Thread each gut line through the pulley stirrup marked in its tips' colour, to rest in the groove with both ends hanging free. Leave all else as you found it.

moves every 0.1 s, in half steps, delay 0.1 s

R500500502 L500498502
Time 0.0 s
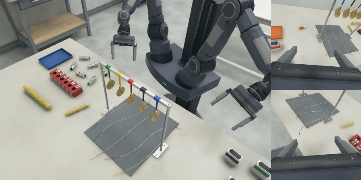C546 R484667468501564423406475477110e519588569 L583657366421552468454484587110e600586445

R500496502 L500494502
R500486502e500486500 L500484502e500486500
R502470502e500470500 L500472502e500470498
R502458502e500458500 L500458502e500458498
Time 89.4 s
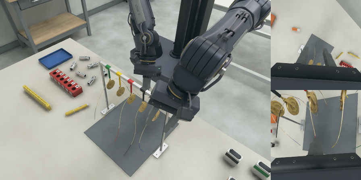C546 R512661398495584445420529552000e495555480 L515616327467594495408470526042e582564392

R512536516
R508528513498502502500
R503518510e514506486
R503510506e504504489
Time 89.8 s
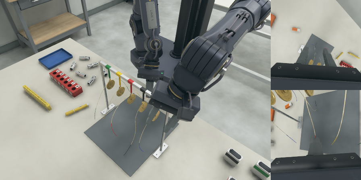C546 R515669401493582443420529553000e508555475 L515616327467594495408470526042e582564392

R503504506498500500500e499502494
hold
hold
hold
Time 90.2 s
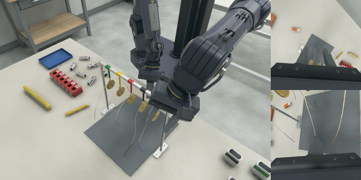C546 R515671402492582443420529552000e509556474 L515616327467594495408470526042e582564392

hold
hold
hold
hold
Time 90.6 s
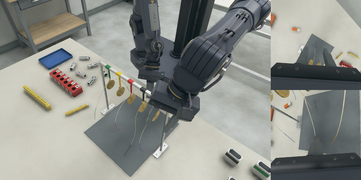C546 R515671402492582443420529553000e509556474 L515616327467594495408470526042e582564392

hold
hold
hold
hold
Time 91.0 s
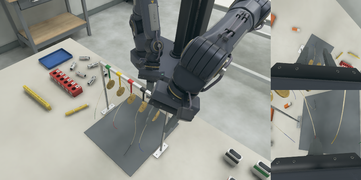C546 R515671401492582443420529553000e509556474 L515616327467594495408470526042e582564392

hold
hold
hold
hold
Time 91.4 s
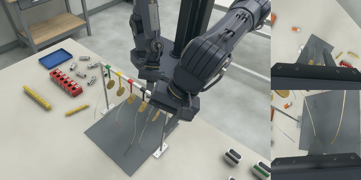C546 R515671401492582443420529553000e509556474 L515616327467594495408470526042e582564392

hold
hold
hold
hold
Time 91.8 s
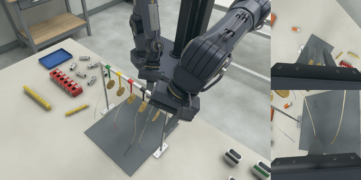C546 R515671401492582443420529553000e509556474 L515616327467594495408470526042e582564392

hold
R496496499
R493492495500500498524
hold
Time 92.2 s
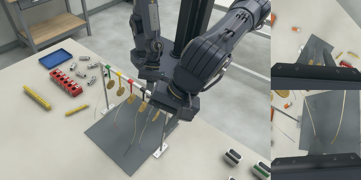C546 R515670401492582443420529553000e509556474 L515616327467594495408470526042e582564392

hold
hold
hold
hold
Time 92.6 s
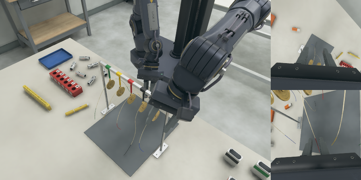C546 R514670400493582443420530553024e509555475 L515616327467594495408470526042e582564392

hold
hold
hold
hold
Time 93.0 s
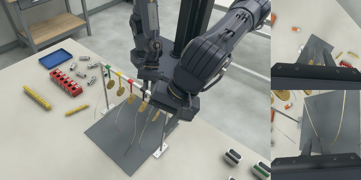C546 R515670400493582443420530553024e509555475 L515616327467594495408470526042e582564392

R501496504
R508484513
R513468520
R515454518e487482546
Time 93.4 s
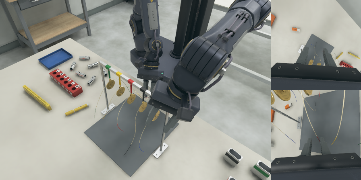C546 R515669401493582443420530552024e510555476 L515616327467594495408470526042e582564392

R512446510502500498500e451486541
R509444505504500497500
R509432495506498497500
R510418482506498497500
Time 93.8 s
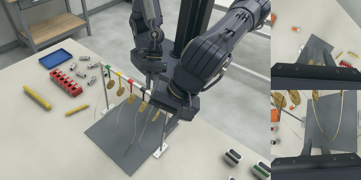C546 R518658403494582444421530553024e503551486 L515616327467594495408470526042e582564392

R506412471507496495500
R503416463507496495500
R492436447507496495500
R486458429507496495500
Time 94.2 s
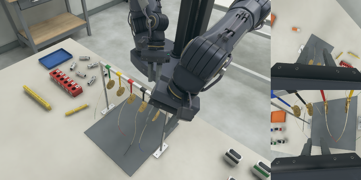C546 R519640397497585448420530553024e492552490 L515616327467594495408470526042e582564392

R480482430505496495500
R482500446
R485508468500498500500
R491510481
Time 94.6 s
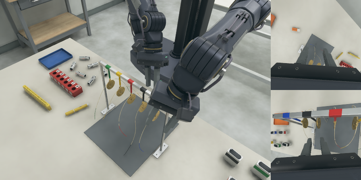C546 R516636384501587451420530552024e488556480 L515616327467594495408470526042e582564392

R495506493
hold
hold
hold
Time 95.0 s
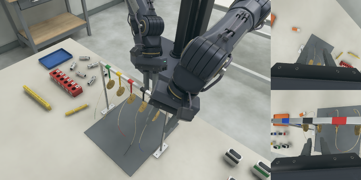C546 R514637381501587452420529552024e487557477 L515616327467594495408470526042e582564392

hold
R500512498500500500496
R501524492
R500528488
R500524488
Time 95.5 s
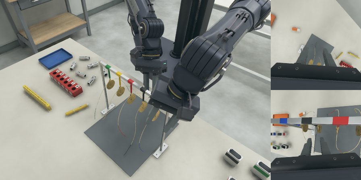C546 R514640380501588452420529552023e488558475 L515616327467594495408470526042e582564392

R501516494
hold
hold
R499498504500500498480
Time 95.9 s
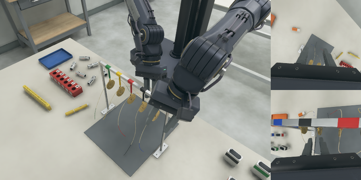C546 R515644377501588452420529552020e488559472 L515616327467594495408470526042e582564392

hold
hold
hold
hold
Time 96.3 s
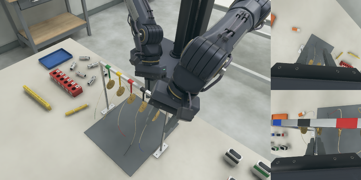C546 R514644378502588452420530552001e488559473 L515616327467594495408470526042e582564392

hold
hold
hold
R501498504
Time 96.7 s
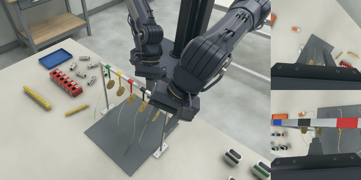C546 R515644378502588452420530552000e488559473 L515616327467594495408470526042e582564392

R505504509500502502500
R511514517501502504500
R518530526501504508500
R521540533501506510500
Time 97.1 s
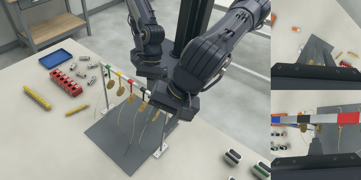C546 R516645379500588452420529552000e489559473 L515616327467594495408470526042e582564392

R525548535501506510500
R523550533501506508500
R519552532501508510500e557500486
R516552528501508510500e560504485
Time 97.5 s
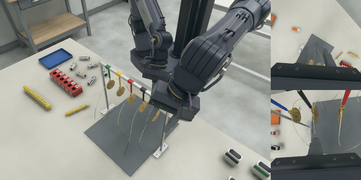C546 R520655385493588453421523556000e498558471 L515616327467594495408470526042e582564392

R516548524501506508500e554508484
R511542521501504506500e544508483
R506532515501504506500
R506524513
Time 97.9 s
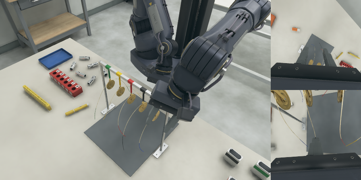C546 R523665390485588454422518560000e510559468 L515616327467594495408470526042e582564392

R505518509500502502500
R503510508500500502500
R501504506
hold
